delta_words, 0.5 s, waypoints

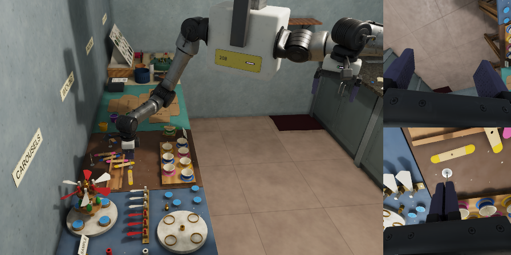R -262 859 1126, 0 100 0, -12 0 99, 1. L 432 373 824, 0 100 0, -88 0 47, 94. Base. Camera 1000, 1 53 85, 100 -3 0

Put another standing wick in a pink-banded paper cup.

R right 171 down 11 away 36 tipaway 0 close 1 L right 0 B500500500
